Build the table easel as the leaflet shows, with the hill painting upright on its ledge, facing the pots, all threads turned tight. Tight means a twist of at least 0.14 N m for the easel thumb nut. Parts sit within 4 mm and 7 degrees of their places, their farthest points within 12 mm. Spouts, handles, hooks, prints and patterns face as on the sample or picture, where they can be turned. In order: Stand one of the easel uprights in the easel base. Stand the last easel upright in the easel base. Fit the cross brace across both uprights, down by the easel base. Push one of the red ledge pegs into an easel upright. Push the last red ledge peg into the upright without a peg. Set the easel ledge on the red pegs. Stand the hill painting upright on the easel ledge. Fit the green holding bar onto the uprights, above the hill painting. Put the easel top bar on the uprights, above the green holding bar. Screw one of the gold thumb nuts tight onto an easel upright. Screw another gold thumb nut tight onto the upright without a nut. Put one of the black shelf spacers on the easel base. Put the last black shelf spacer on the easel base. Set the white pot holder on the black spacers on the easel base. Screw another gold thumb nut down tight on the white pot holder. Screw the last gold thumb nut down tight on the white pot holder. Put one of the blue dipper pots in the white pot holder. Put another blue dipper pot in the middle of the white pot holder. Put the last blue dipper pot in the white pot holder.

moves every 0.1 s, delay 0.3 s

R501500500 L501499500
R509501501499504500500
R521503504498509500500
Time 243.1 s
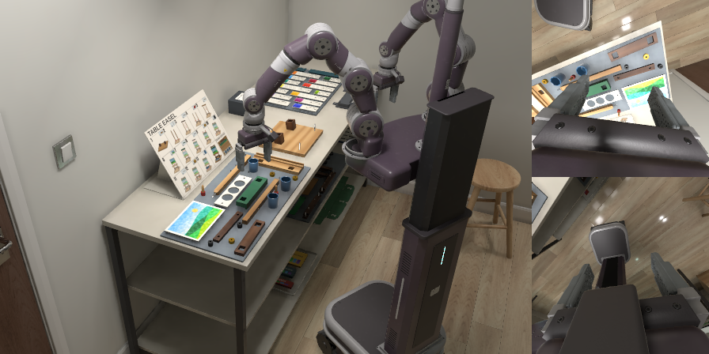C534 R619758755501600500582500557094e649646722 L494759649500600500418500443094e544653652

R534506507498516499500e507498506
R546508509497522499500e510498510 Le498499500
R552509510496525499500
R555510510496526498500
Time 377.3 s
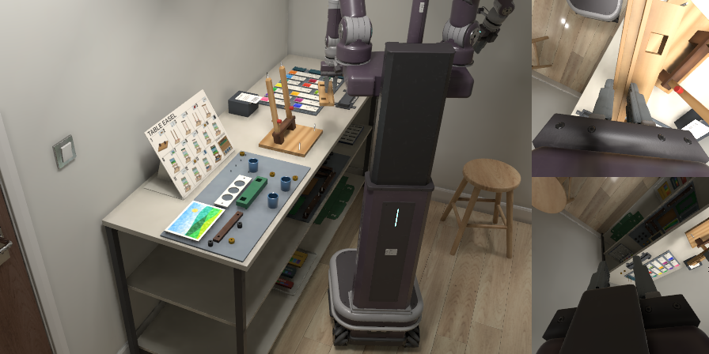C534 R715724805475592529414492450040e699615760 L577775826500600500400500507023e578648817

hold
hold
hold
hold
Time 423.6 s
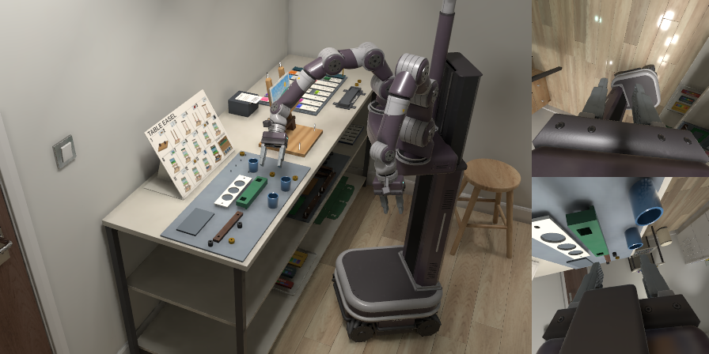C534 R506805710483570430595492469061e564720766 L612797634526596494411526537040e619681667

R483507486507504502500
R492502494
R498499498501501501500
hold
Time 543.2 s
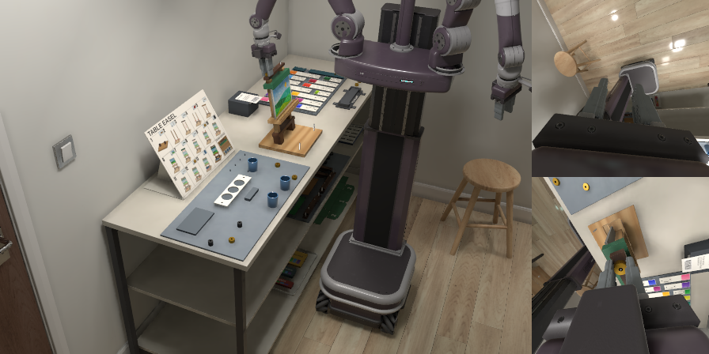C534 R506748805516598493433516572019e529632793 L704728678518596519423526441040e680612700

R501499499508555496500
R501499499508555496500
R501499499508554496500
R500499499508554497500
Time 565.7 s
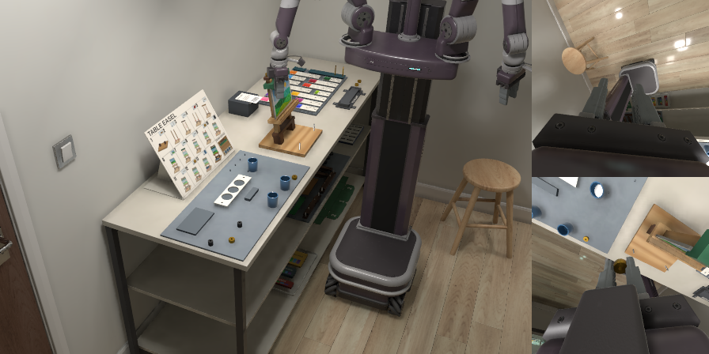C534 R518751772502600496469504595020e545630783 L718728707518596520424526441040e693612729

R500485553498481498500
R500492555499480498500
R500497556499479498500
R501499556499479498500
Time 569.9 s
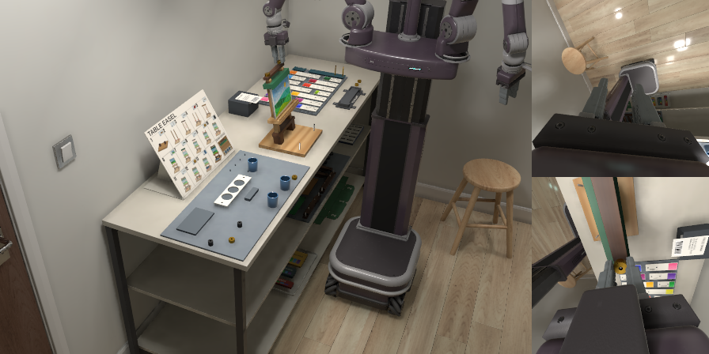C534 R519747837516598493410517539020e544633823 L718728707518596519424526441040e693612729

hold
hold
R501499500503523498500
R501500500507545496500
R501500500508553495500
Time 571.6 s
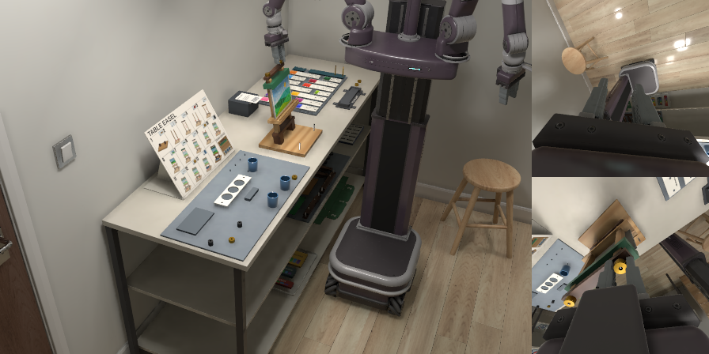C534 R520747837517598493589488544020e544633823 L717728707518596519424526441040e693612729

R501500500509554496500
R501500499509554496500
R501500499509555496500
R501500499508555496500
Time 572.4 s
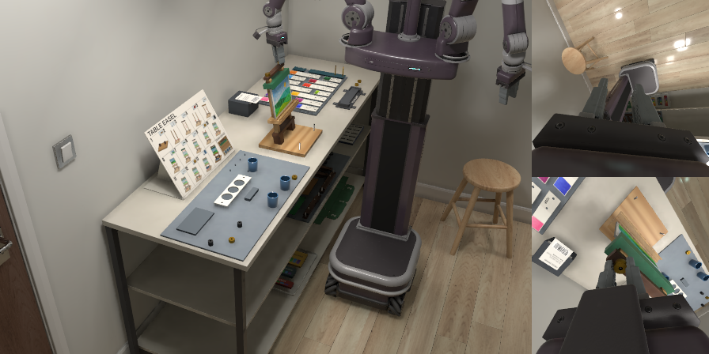C534 R520748837516598493536487408020e544633823 L717728707518596519424526441040e693612729

hold
hold
hold
R500500500500500500511
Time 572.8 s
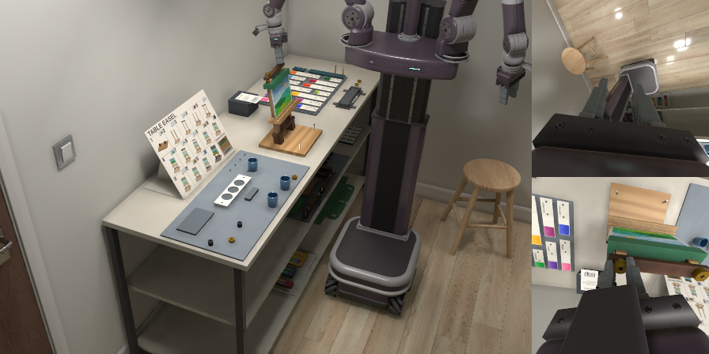C534 R520748837516598493491494401020e544633823 L717728707518596519424526441040e693612729

hold
hold
hold
R501499499498489501500
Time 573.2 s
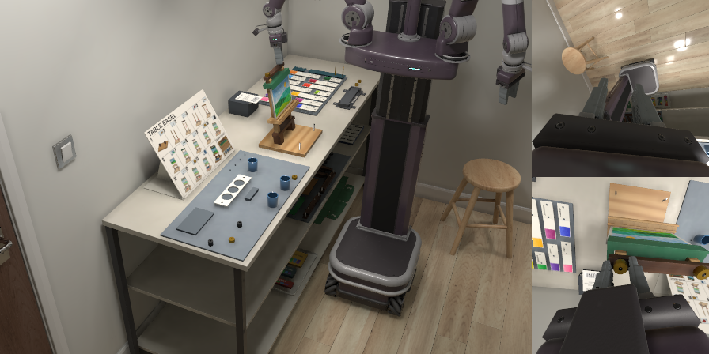C534 R520748837516598493490494401031e544633823 L718728707518596519424526441040e693612729

R501499499495468503500
R500499500493453504500
R500499500492448504500
R500499500492448504500
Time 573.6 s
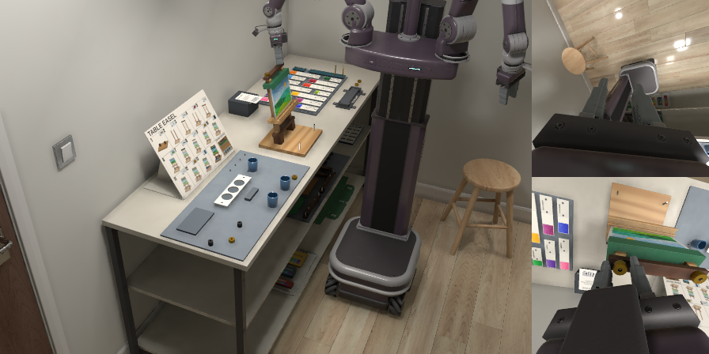C534 R520748837516598493511491401031e544633823 L717728707518596519424526441040e693612729

R501500499492449504500
R501500499491448504500
R500499500492448503500
R500499500492448504500
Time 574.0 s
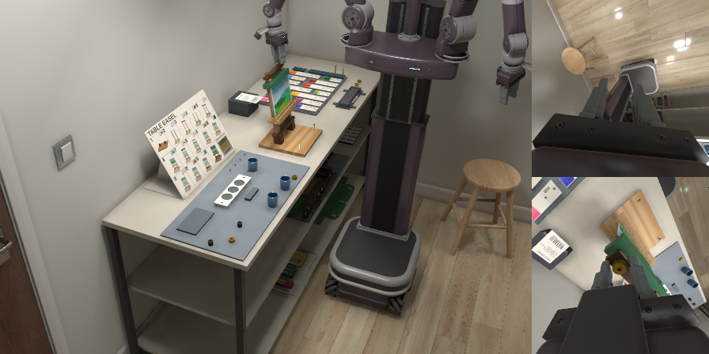C534 R520748837516598493577483439031e544633823 L717728707518596519424526441040e693612729

R501499500492448504500
R501499500492448504500
R500499500492448504500
R500500499492448504500
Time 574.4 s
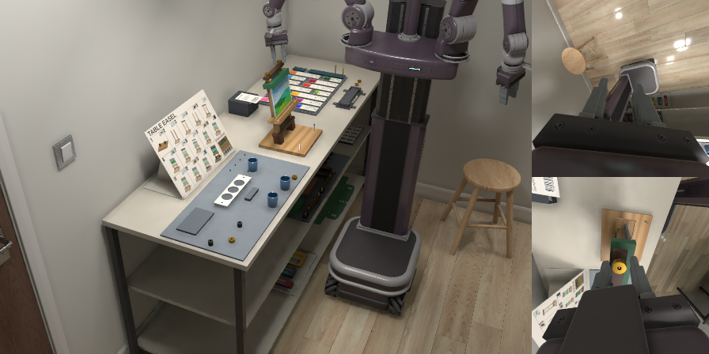C534 R520748837516598493598485512031e544633823 L717728707518596519424526441040e693612729

R501500499492448503500
R501499499492449503500
R500499500491449504500
R500499500491448504500
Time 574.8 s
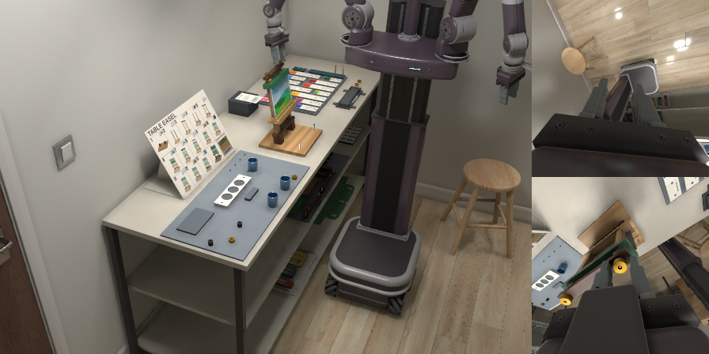C534 R520748837516598493561496579031e544633823 L718728707518596519424526441040e693612729

R501500500492448504500
R501500500492448504500
R501499499492448504500
R500499499492448504500
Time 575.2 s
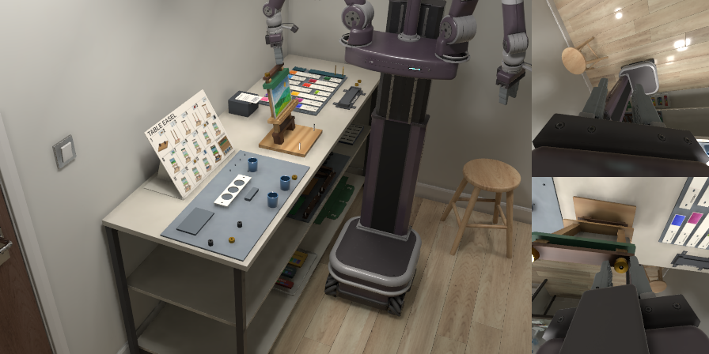C534 R520748837516598492489510599031e544633823 L717728707518596519424526441040e693612729

R500499500492448504500
R501499500492448504500
R501499500492448504500
R500499500492448504500
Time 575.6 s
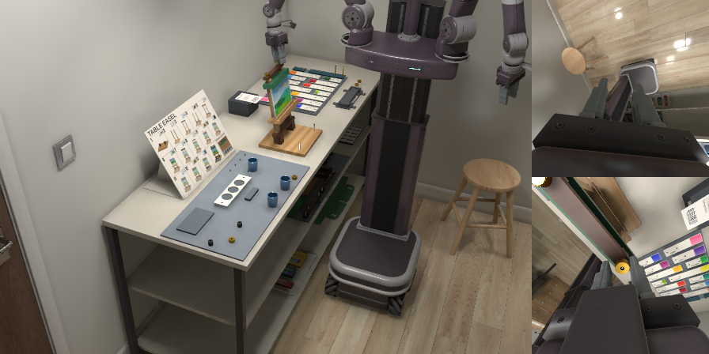C534 R520748837517598492423518561031e544633823 L718728707518596519424526441040e693612729

R500499499492448504500
R500500499491448504500
R501500500491448504500
R501499500494460504500
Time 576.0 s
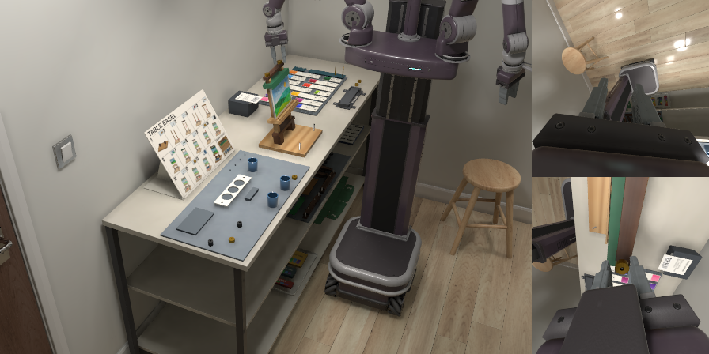C534 R520748837517598493402516488031e544633823 L718728707518596519424526441040e693612729

R500499500497481502500
hold
hold
R501499499500500500481
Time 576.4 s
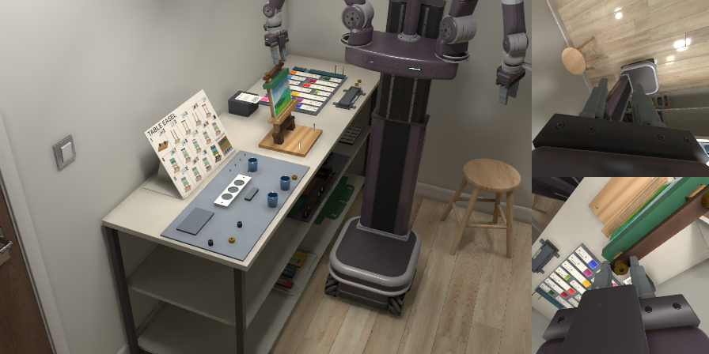C534 R520748837516598493423508436031e544633823 L717728707518596519424526441040e693612729

hold
hold
hold
R501499500502512499500
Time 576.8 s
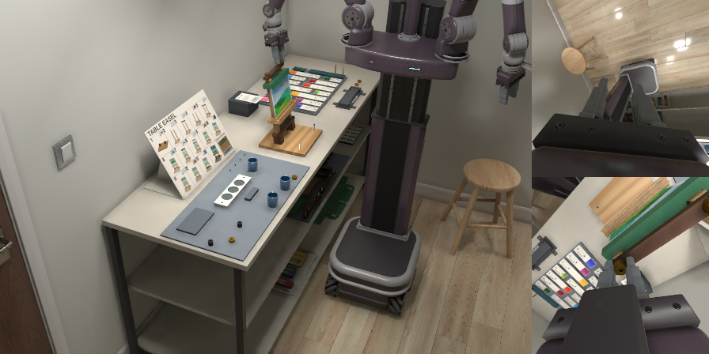C534 R520748837516598492424508436020e544633823 L717728707518596519424526441040e693612729

R501499500506534498500
R500499500508549497500
R500499500508553496500
R501499500508554496500
R501499500509554496500
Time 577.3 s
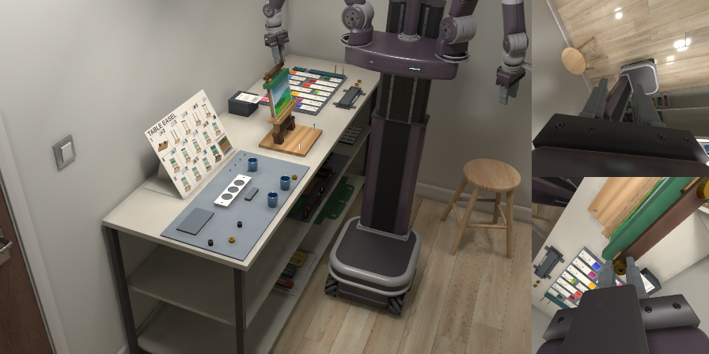C534 R520748837516598493407512465020e544632823 L717728707518596519424526441040e693612729

R501499500509554495500
R501499500508554495500
R501499500509555496500
R501499500509555496490
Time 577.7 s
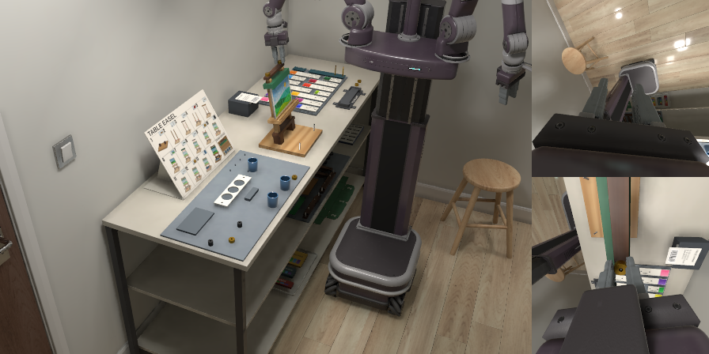C534 R520748837516598493412518543020e544632823 L717728707518596519424526441040e693612729

R501499499508554496500
R500499499508554496500
R500500499508554496500
R501500499508555496500
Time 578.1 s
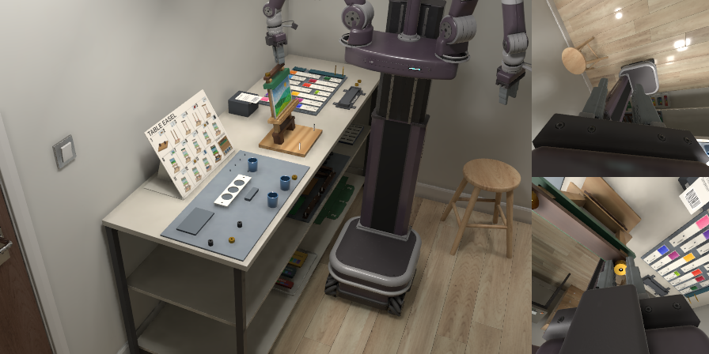C534 R520748837516598493472512595020e544632823 L717728707518596519424526441040e693612729

R501499499508555496500
R501499499508554496500
R500500499508554496500
R500500499508555496500
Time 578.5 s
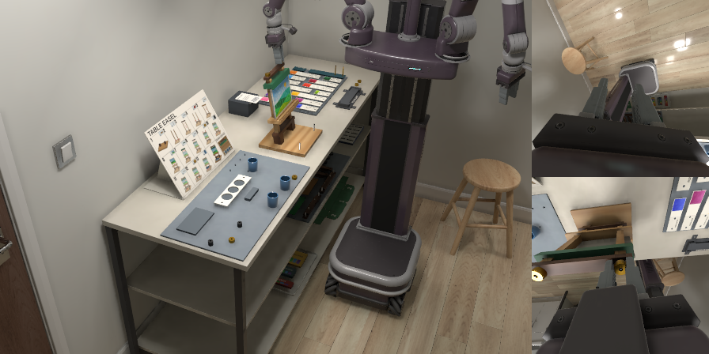C534 R520748837516598493550498586020e544633823 L718728707518596519424526441040e693612729

R500499499508554496500
R501499499509554496500
R501500500509554496500
R500500500508554496500
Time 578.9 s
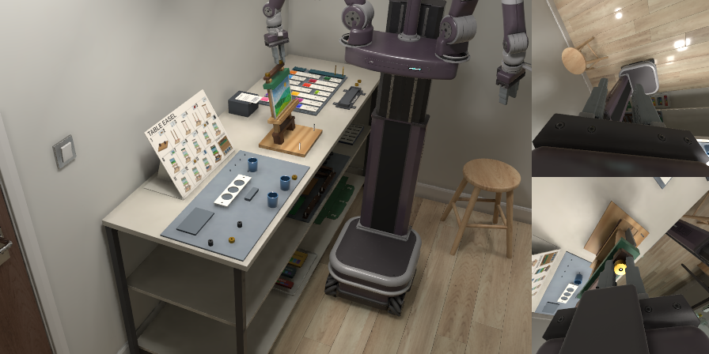C534 R520748837516598493596486523019e544633823 L718728707518596519424526441040e693612729

R500499499508554496500
R501499499509554496500
R501499499509555496500
R501499499508554496500
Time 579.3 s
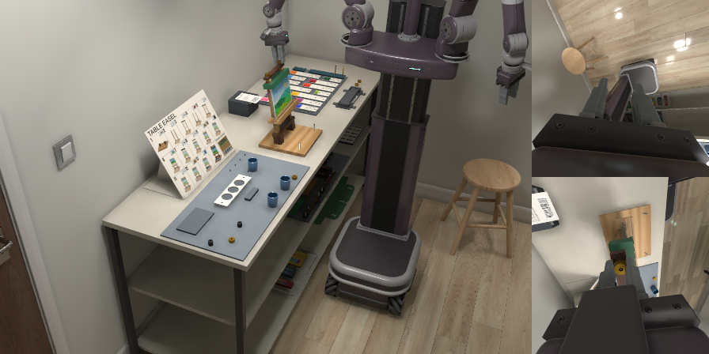C534 R520748837516598492582482445019e544633823 L718728707518596519424526441040e693612729

R500500499507547496500
R500500500505535497500
R501500500503521499500
R501499499501509500500
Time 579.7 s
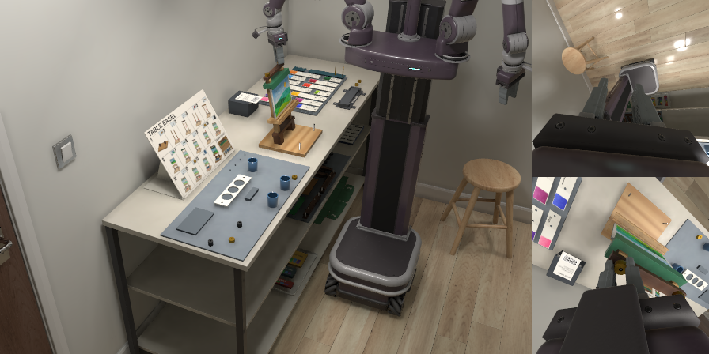C534 R520748837516598493516490402019e544633823 L717728707518596519424526441040e693612729

hold
hold
R500500500500500500511
hold
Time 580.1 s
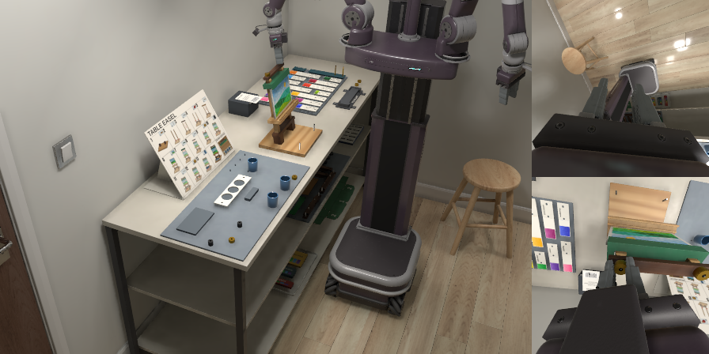C534 R520748837516598493490495401019e544633823 L717728707518596519424526441040e693612729

hold
R501499499
R501499499499496500500
R500499500496478502500
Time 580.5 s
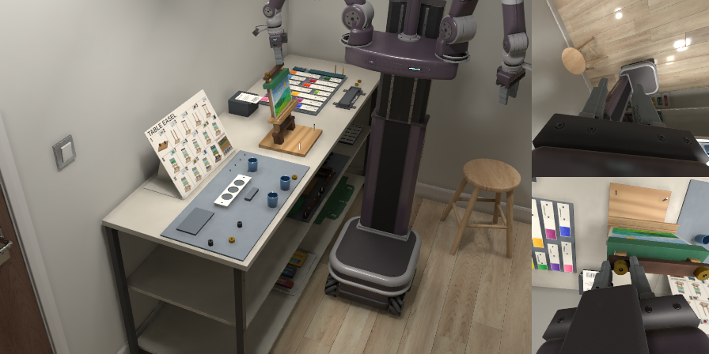C534 R520748837516598493489495401030e544633823 L717728707518596519424526441040e693612729

R500499500493459503500
R501499500492450504500
R501499499492449504500
R500499499492448504500
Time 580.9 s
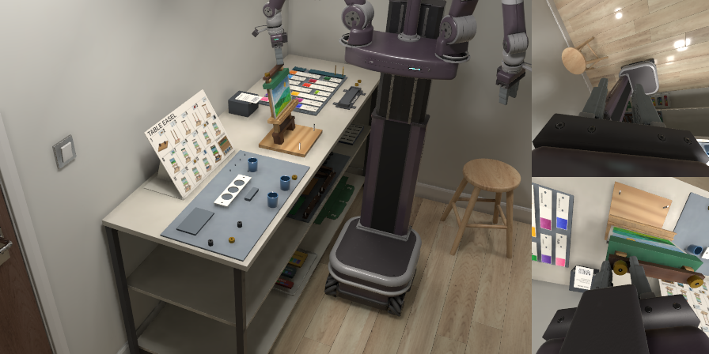C534 R520748837516598492521489403030e544633823 L718728707518596519424526441040e693612729

R500500500492448504500
R501500500492448504500
R501499500492448504500
R500499500491448504500
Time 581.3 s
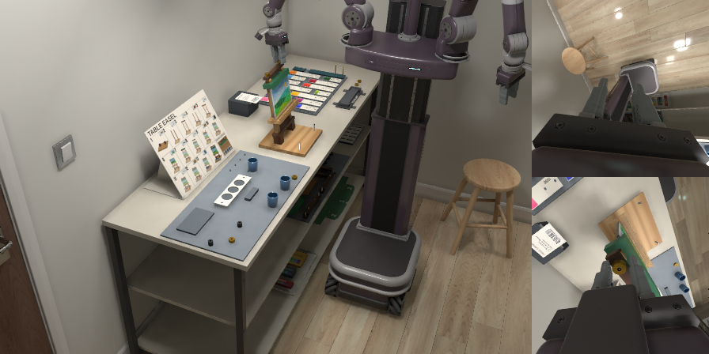C534 R520748837516598493583482447030e544633823 L718728707518596519424526441040e693612729

R500499499491448504500
R501499499492449504500
R501499500492448504500
R501500500492448504500
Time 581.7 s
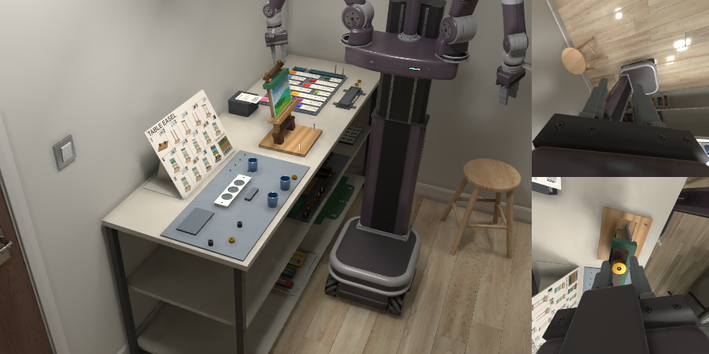C534 R520748837516598492597486522030e544633823 L718728707518596519424526441040e693612729

R500500500492448504500
R500499499492448504500
R500499499492448504500
R501499500492448504500
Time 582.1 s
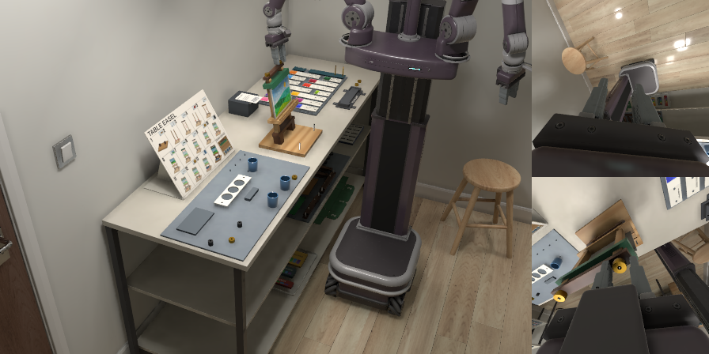C534 R520748837516598492562496579030e544633823 L718728707518596519424526441040e693612729

R501500500492448504500
R501500500492448504500
R501499499492448504500
R500499499492448504500
